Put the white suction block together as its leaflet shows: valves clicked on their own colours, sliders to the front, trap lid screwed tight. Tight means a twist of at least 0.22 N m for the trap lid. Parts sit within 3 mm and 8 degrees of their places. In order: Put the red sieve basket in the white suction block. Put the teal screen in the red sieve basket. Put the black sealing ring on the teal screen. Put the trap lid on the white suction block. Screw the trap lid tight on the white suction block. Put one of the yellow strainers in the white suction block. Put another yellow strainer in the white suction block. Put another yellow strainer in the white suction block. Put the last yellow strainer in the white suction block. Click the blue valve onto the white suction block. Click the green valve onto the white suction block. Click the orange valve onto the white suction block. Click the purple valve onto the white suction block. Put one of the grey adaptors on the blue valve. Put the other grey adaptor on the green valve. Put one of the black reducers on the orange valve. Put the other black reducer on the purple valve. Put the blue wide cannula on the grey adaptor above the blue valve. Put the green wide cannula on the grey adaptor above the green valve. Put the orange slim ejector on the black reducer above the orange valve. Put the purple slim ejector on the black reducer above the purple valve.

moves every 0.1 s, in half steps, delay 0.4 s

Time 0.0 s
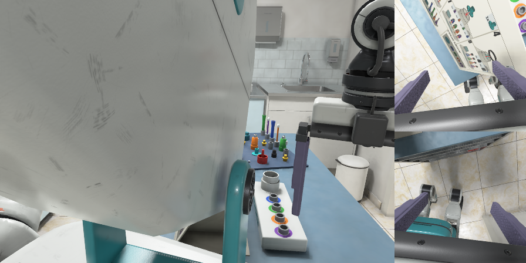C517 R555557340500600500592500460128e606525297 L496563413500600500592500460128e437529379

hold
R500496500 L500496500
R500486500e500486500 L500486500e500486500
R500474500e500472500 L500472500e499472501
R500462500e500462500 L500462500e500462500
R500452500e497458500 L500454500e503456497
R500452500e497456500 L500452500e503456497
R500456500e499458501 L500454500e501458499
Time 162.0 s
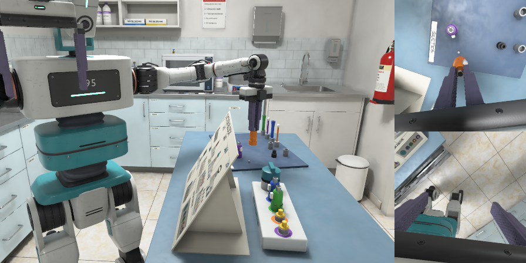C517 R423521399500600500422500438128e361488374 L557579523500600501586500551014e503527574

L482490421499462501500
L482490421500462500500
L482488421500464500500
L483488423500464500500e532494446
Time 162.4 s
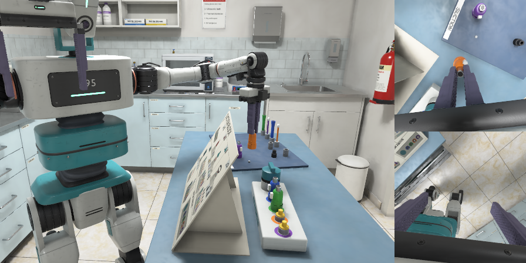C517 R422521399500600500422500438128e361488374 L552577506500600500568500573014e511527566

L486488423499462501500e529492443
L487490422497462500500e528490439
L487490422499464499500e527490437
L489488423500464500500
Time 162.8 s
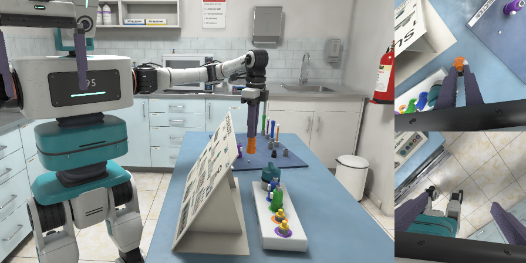C517 R423521399500600500422500438128e361488374 L548575489500600501545499589014e519526555

L492490423500462500500
L493490422499462499500
L496490422499464499500
L499488422500464500500
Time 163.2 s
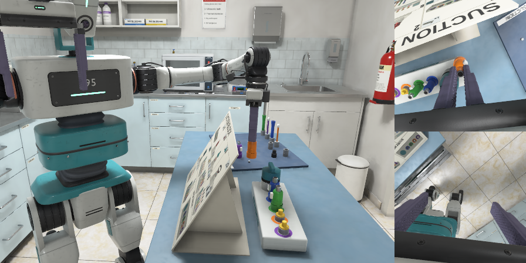C517 R423521399500600500422500438128e361488374 L546572472500600500518500598014e525524541

L503490424500464500500
L509490424499464499500
L514490424499464499500
L520490424499462499500
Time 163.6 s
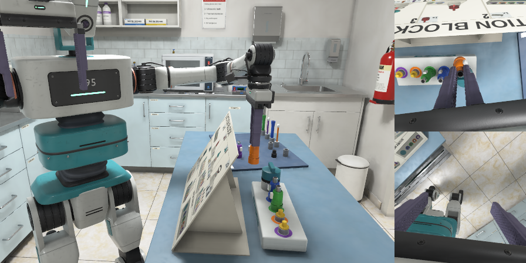C517 R423521399500600500422500438128e361488374 L545570454500600501490499599014e528522524

L526490425499462499500
L530492426499464499500
L531498428499466499500
L528514436500470497500
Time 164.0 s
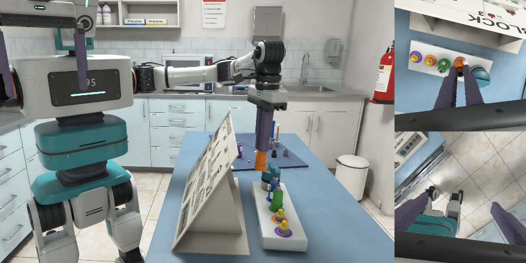C517 R423521399500600500422500438128e361488374 L548568438499600501462499593014e528520507

L522530450500476497500
L517538468499484499500
L512540481499490499500
L506542489499494499500
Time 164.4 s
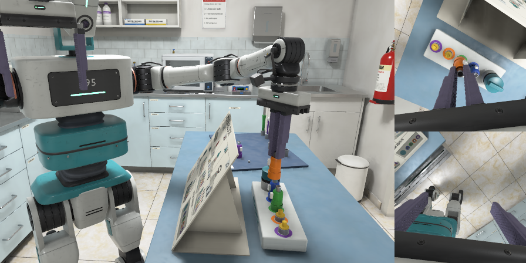C517 R423521399500600500422500438128e361488374 L554568422499600501440499580014e523518487

L502544493
L503542497
L500542500
L500540500
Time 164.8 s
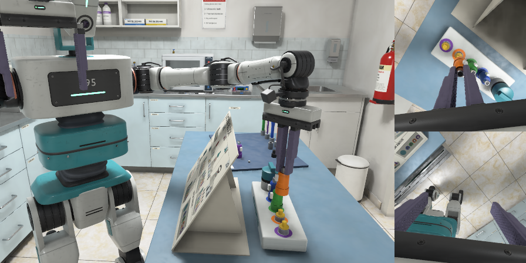C517 R423521399500600500422500438128e361488374 L556577417500600500432499574014e520521481

L500536500
L500520500
hold
L500500500
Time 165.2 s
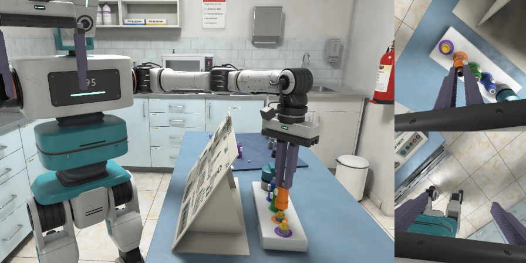C517 R423521399500600500422500438128e361488374 L557586417500600500432500574014e521526482

hold
hold
L500502500
L500504500
L500506500
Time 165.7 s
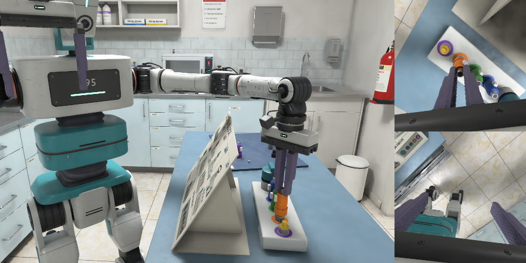C517 R423521399500600500422500438128e361488374 L557589417500600500432500574014e521527482

L500506500
L500506500
L500506500
L500506500
hold
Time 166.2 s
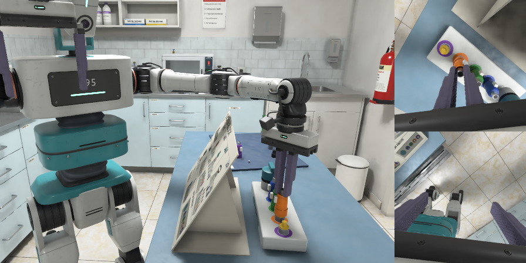C517 R423521399500600500422500438128e361488374 L557590417500600500432500574014e521528482

hold
hold
L500508500
L500516500
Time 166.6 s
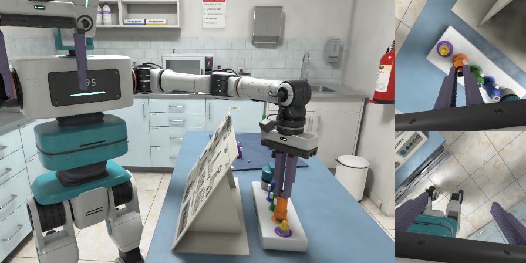C517 R423521399500600500422500438128e361488374 L557591417500600500432500574014e521528483

L500520500
L503522500
L503524500
L500528500
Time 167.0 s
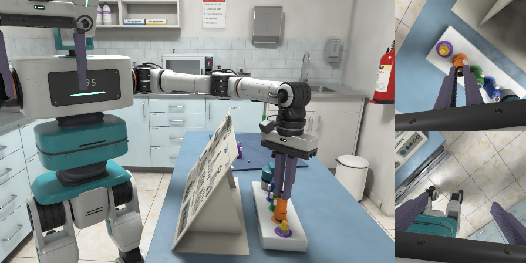C517 R422521399500600500422500438128e361488374 L557592417500600500432500574014e521529483

hold
L503520500
hold
hold
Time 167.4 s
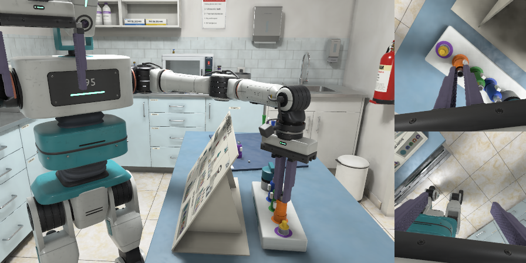C517 R422521399500600500422500438128e361488374 L557594416500600500432500574014e521530482

L503512500
L503504500
L503500500
L503498500
hold
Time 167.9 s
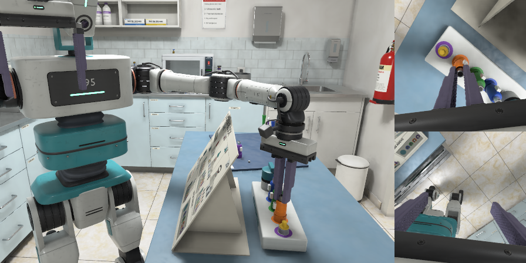C517 R422521399500600500422500438128e361488374 L557594416500600500432500574014e521530482

hold
L501498501501498499515
L501498501501498499509
hold
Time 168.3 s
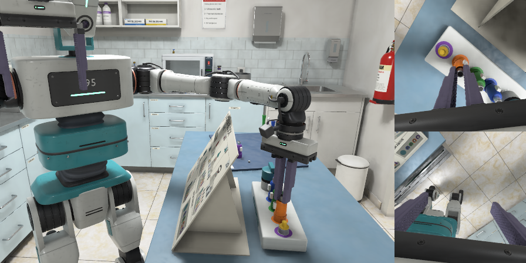C517 R423521399500600500422500438128e361488374 L557594416499600500433499574014e521530482

L501498501499500499500
hold
hold
L500500497
hold
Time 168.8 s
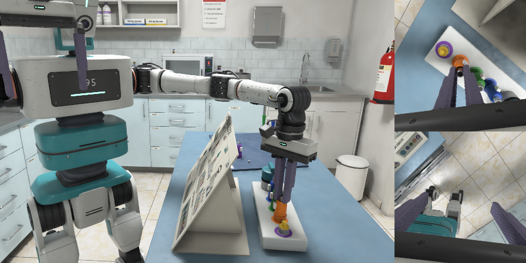C517 R423521399500600500422500438128e361488374 L557594417500600500432500573028e521529483

L499486501
L500464506
L502450526500498500500
L505452558503494500500
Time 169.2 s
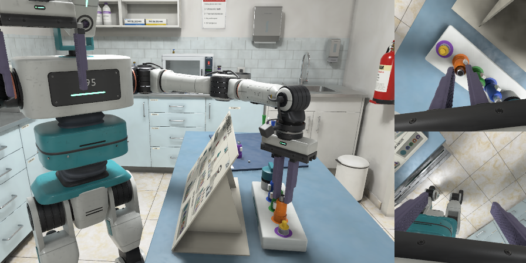C517 R423521399500600500422500438128e361488374 L557594416500600500432500573023e521529483

L507464587503492500510
L509482601501492499500
L509496606501490499500
L504500608503490500500
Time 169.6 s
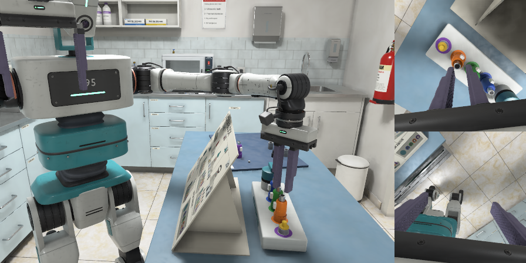C517 R422521399500600500422500438128e361488374 L557584423501600501431500572023e524526490

L504502608503490500500
L504502608504490499500e496496596
L501502608504490499500
L499500608503490500500
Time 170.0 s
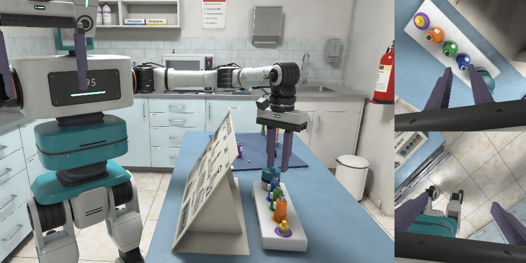C517 R423521399500600500422500438128e361488374 L559582445502600501426501567033e529526513

L497502609503490500500
L496502607503490500500
L493502604503490500500
L490500604504490499500
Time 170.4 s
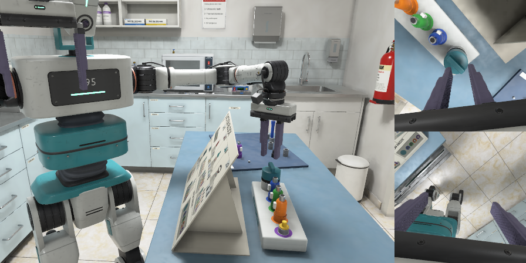C517 R423521399500600500422500438128e361488374 L559582469504600503421501561033e527526535

L487500607504490499500
L484500607503490500500
L482502604503490500500
L479502604506490500500e445504567
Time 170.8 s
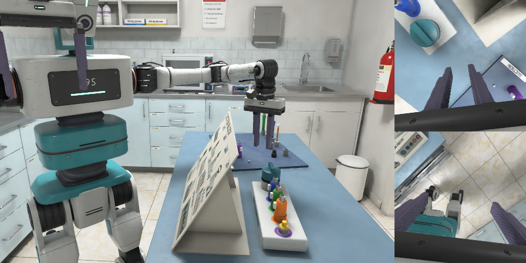C517 R423521399500600500422500438128e361488374 L557582492505600505416501555033e519527554

L476500604506490500500e439506564
L476500604503490500500e434506561
L478506600503492500500e431504553
L478512591503492500500e437502544
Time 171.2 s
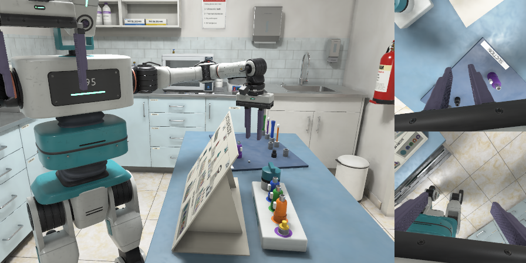C517 R423521399500600500422500438128e361488374 L553583516505600508412501548033e506527571

L482518574503492500500e448500535
L488528552e462500524
L493536531503498500500e478502515
L497538514e490500507
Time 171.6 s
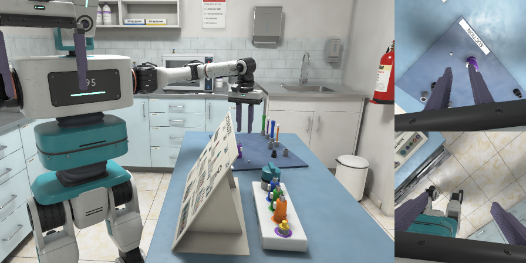C517 R423521399500600500422500438128e361488374 L548584537505599510409500542033e491528583

L500528503e497500503
L500514500e500500503
Le497504500
hold
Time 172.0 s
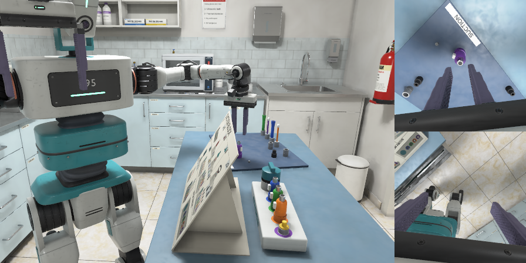C517 R423521399500600500422500438128e361488374 L546591545505599511408500540033e485528586

hold
hold
L501498499500506500500
L501494499500516500500
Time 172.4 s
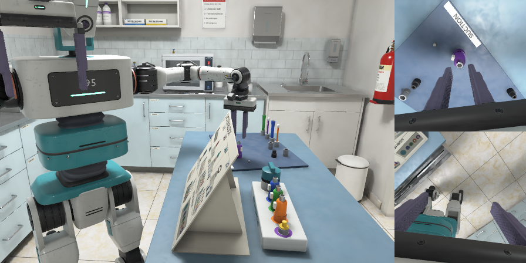C517 R423521399500600500422500438128e361488374 L546593545505599511408500540033e485528586

L500492500500524500500
L500492500500530500500
L500492500500534500500
L500492500500534500500
L500492500500534500500
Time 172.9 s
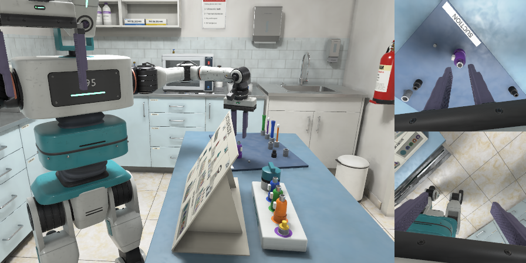C517 R423521399500600500422500438128e361488374 L546592545506599511412500547033e485528586

L501492499500534500500
L501492499500534500500e494504505
L501494499500534500500e491508502
L500498500500528500500
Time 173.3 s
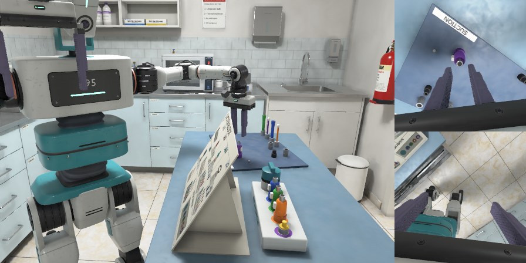C517 R423521399500600500422500438128e361488374 L546590545508599509427500568033e483527587

L500506500500522500500
L500518500500516500500
L500524500500508500500
L500516500
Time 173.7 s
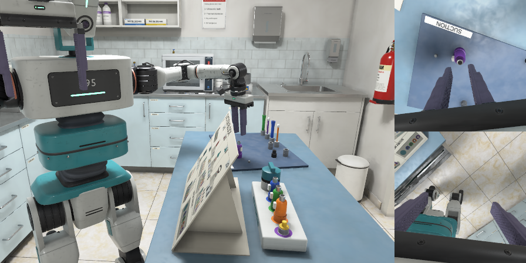C517 R423521399500600500422500438128e361488374 L546589545510599507446500584033e481528588

hold
hold
hold
L500514500
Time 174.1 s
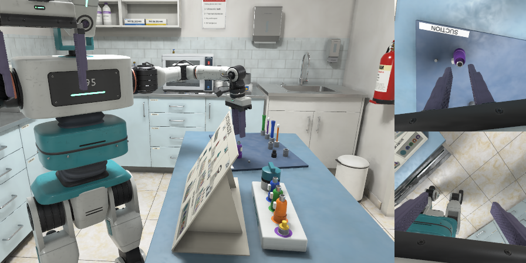C517 R423521399500600500422500438128e361488374 L546593545511599506455500589033e480528588

L500530500
L500534500500502500500
L501530499e501506499
L500520500e497508500
L500512500
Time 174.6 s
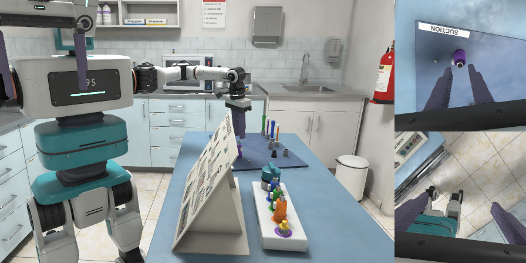C517 R423521399500600500422500438128e361488374 L546595545511599506455500589033e480528588

L500506500
hold
hold
L500500500500500500467
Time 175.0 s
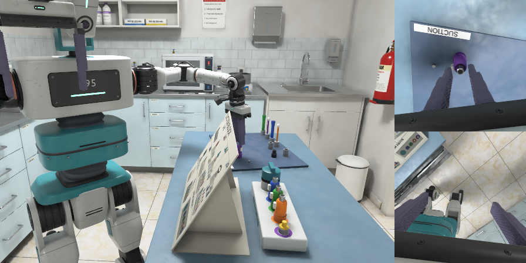C517 R423521399500600500422500438128e361488374 L546600545511599506456500590033e481529588

hold
hold
hold
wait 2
L500490500
